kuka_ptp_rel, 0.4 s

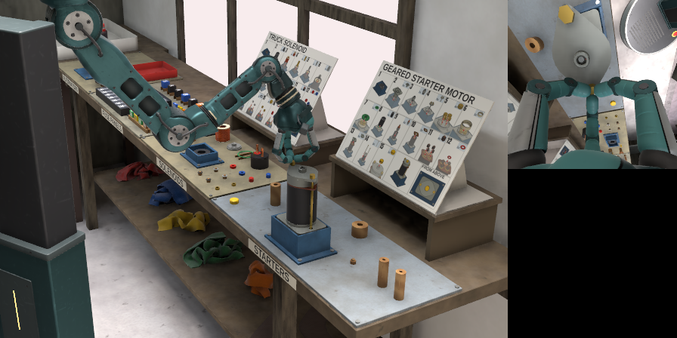R joints 37 31 94 -23 -91 -149, 451 -330 216, 0 1 -100, -25 97 1, 8, tips 0 -11 136, 10 6 136, -13 7 140. Torso joints 827. Base. Camera -1070 -1146 951, 78 48 -40, 52 -85 0

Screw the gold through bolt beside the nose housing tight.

PTP_REL {A1 1.78, A2 -1.53, A3 0.26, A4 8.84, A5 4.49, A6 -11.65}
GRIP(6.9)
SET_middle({middle_x 2.2, middle_y -0.8, middle_z -3.2})
